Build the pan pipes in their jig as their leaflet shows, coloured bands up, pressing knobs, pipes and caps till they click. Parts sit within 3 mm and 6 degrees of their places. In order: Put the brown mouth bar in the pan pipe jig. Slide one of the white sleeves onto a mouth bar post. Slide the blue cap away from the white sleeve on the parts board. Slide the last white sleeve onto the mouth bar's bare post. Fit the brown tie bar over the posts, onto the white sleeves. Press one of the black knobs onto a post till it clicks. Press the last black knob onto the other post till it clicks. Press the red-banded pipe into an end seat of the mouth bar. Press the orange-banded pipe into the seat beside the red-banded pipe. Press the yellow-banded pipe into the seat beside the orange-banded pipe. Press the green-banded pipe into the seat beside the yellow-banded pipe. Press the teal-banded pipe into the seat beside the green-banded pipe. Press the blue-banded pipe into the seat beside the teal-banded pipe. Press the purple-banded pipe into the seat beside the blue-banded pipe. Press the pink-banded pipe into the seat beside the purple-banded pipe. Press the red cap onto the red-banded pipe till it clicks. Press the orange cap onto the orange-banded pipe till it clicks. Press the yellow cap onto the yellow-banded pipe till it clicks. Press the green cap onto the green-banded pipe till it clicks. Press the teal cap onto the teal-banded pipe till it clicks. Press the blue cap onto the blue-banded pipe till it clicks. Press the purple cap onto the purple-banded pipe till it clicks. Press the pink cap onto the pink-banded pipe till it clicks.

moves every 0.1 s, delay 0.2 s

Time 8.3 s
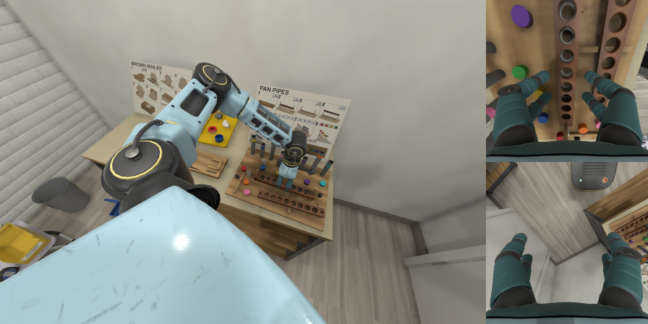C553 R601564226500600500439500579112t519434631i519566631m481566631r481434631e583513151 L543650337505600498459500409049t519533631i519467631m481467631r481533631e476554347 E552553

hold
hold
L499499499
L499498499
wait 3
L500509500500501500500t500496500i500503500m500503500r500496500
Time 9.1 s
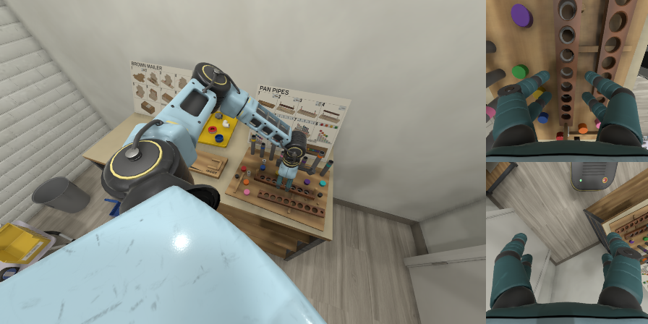C553 R601564226500600500439500579112t519434631i519566631m481566631r481434631e583513151 L543650337505600498460500409049t519533631i519467631m481467631r481533631e476554347 E552553

L500518500t500493499i500511498m500511498r500489498
L500521500t500497500i500503500m500503500r500497500
L500516500t500491498i500514497m500514497r500487497
L499509499t500501501i500497501m500497501r500503501
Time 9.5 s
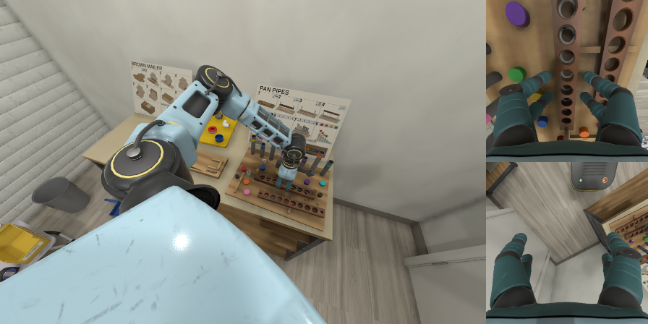C553 R601564226500600500439500579112t519434631i519566631m481566631r481434631e583513151 L544655337504600498459500409038t519528630i519474630m481474630r481526630e478557347 E552553

Li500497501m500497501
Li500494501m500494501r500506501
Lr500503501
Lr500501500
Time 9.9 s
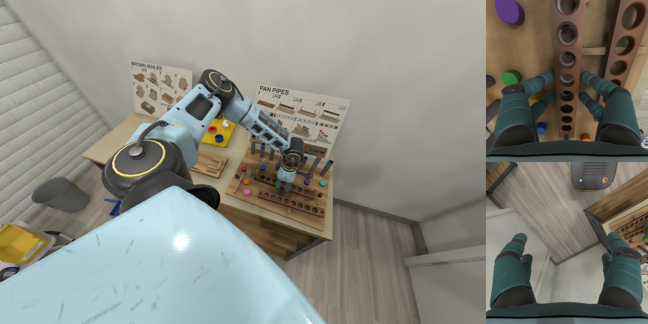C553 R601564226500600500439500579112t519434631i519566631m481566631r481434631e583513151 L544657337505600498459500409039t519528631i519473631m481473631r481527631e479558347 E552553

Lt500495500i500505500m500505500r500495500
Li500505500m500505500
Lt500495500r500495500
Lt500495500i500505500m500505500r500495500
Lt500495500i500505500m500505500r500495500
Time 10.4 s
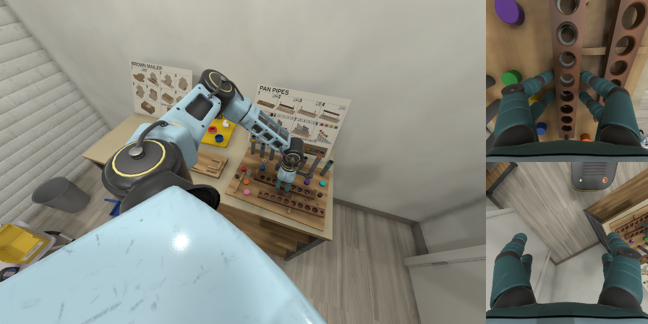C553 R601564226500600500439500579112t519434631i519566631m481566631r481434631e583513151 L544657337505600498459500409035t519525631i519474631m481474631r481526631e479558347 E552553

L500500500t500500499i500499500m500499500r500498500
Lt500492497i500512496m500512496r500488496
Lt500484494i500524491m500524491r500477491
Lt500478491i500533485m500533485r500468485
Lt500479492m500531486
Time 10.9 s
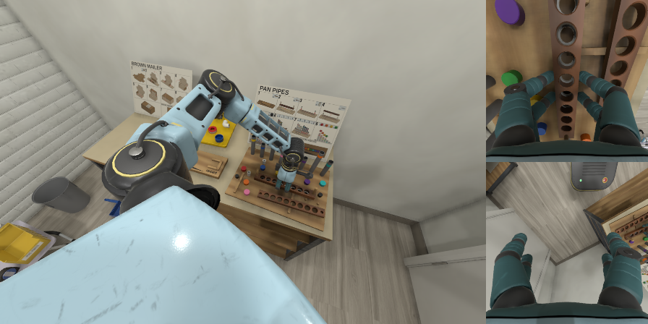C553 R601564226500600500439500579112t519434631i519566631m481566631r481434631e583513151 L544657337505600498459500409030t519522631i519476631m481477631r481522631e479558347 E552553

L499499499i500531486r500470486
L499498499
L499496499
L498488500
L494479502
L480473507
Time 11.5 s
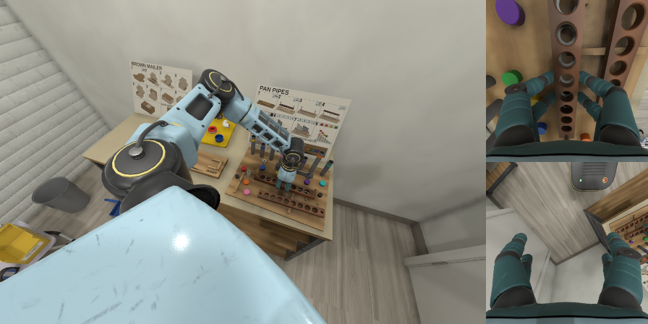C553 R601564226500600500439500579112t519434631i519566631m481566631r481434631e583513151 L544657337505600498459500409028t519521630i519477631m481478631r481522631e479558347 E552553

L463472512500499501500e460484504
L447476517501498501500e442491501
L436481521501498501500
L430488524501498501500
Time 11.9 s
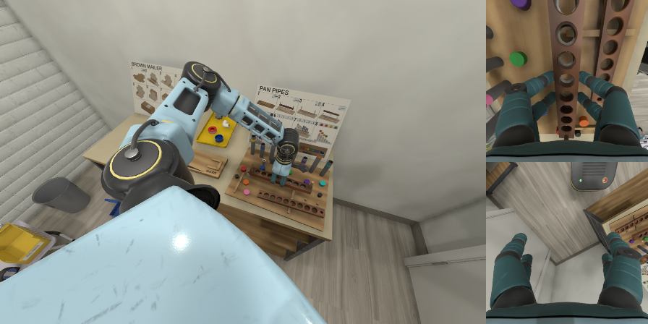C553 R600565226500600500439500579112t519434631i519566631m481566631r481434631e583513151 L535648340505600498459500409028t519521630i519477631m481478631r481522631e470554348 E552553

L429492525501498502500
L428497524501497502500
L429499524501497502500
L428502524502497502500
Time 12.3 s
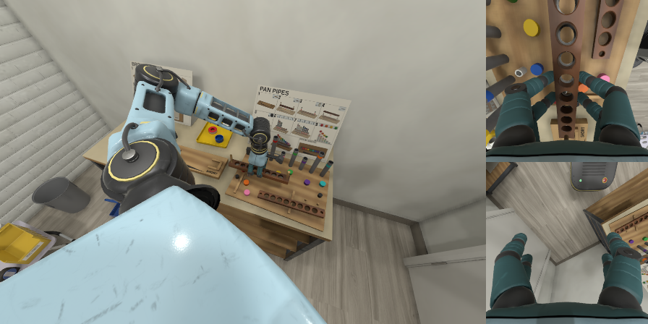C553 R601565226500600500439500579112t519434631i519566631m481566631r481434631e584513151 L512644348504600500462502408028t519521630i519477631m481478631r481522631e445553345 E552553

L428503525502497503500
L427505525
L428507524501498502500
L431510523501498502500
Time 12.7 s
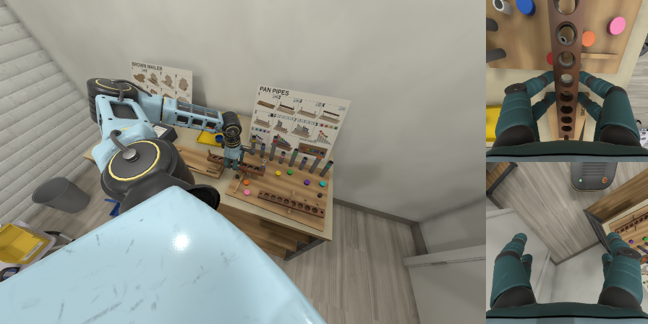C553 R601565226500600500439500579112t519434631i519566631m481566631r481434631e584513151 L487645357503600502465503406028t519521630i519477631m481478631r481522631e424555333 E552553

L436511521
L450510516
L465507511501500501500
L481504506
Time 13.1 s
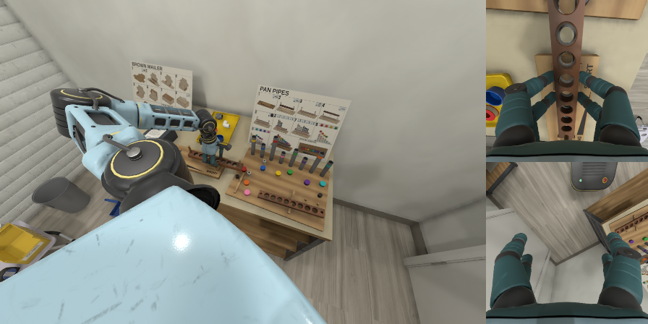C553 R601565226500600500439500579112t519434631i519566631m481566631r481434631e584513151 L464648366501600502467503406028t519521630i519477631m481478631r481522631e413555323 E552553

hold
hold
hold
hold
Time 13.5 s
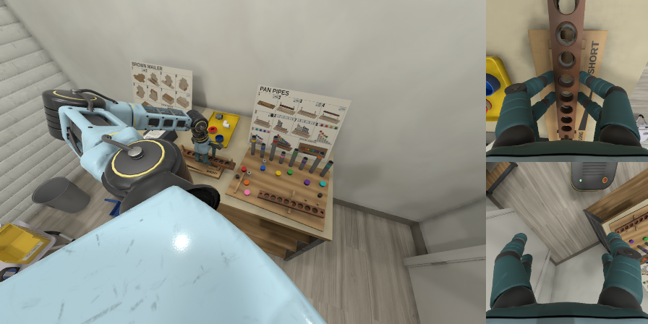C553 R601565226500600500439500579112t519434631i519566631m481566631r481434631e584513151 L458650368501600503467503406028t519521630i519477631m481478631r481522631e411554320 E552553

L492500501
L483500504
L472501508501500500500e494502491
L465501511e492502488
L462502512501500501500e493502489
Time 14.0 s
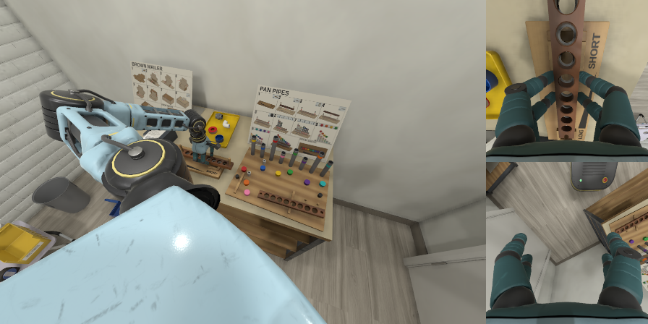C553 R601565226500600500439500579112t519434631i519566631m481566631r481434631e584513151 L452650370501600503467503406028t519521630i519477631m481478631r481522631e410554319 E552553

L464502512501500501500
L472501509
L482500505
L491502502t500481493i500531485m500531485
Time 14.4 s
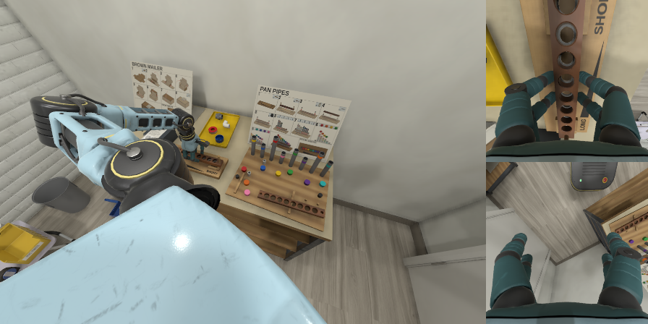C553 R601565226500600500439500579112t519434631i519566631m481566631r481434631e584513151 L441651374500600504467504406028t519521630i519477631m481478631r481522631e409555316 E552553

L496503500
L499503499
hold
hold
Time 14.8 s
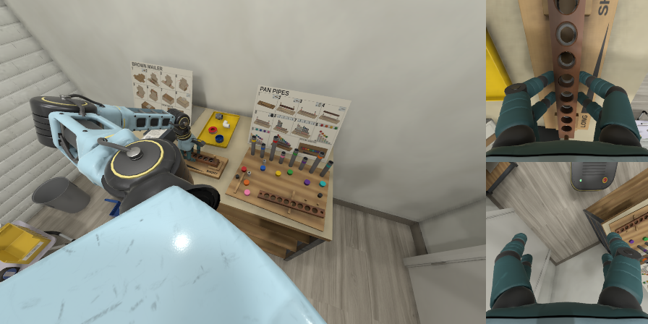C553 R601565226500600500439500579112t519434631i519566631m481566631r481434631e584513151 L438653375500600504467504406028t519521630i519478630m481478630r481522631e408555316 E552553

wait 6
L500500499
L500501499
L500502499
L500502499
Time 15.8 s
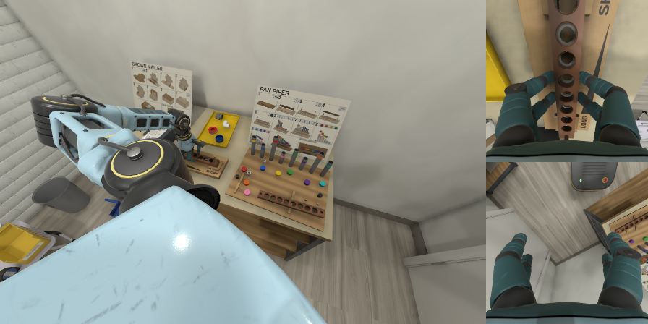C553 R601565226500600500439500579112t519434631i519566631m481566631r481434631e584513151 L438653375500600504467504406028t519521630i519478630m481478630r481522631e409555316 E552553

L500505499
L499507499
L499506499
hold
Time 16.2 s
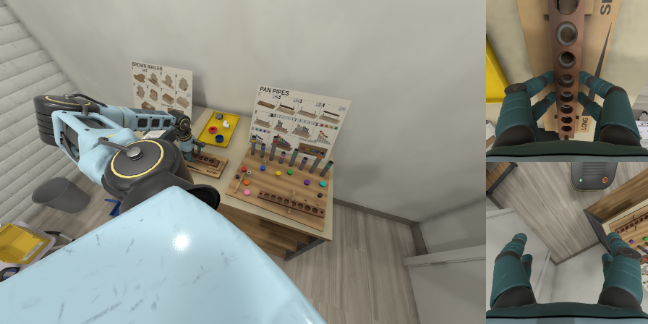C553 R601565226500600500439500579112t519434631i519566631m481566631r481434631e584513151 L438654375500600504467504406028t519521630i519478630m481478630r481522631e409555317 E552553

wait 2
L500500499t500486495i500524490m500524490r500476490
L500498499500501500500t500495499i500509498m500509498r500492498
L501489499t500501500i500499500m500499500r500501500
L503477498t500503500i500497500m500497500r500503500
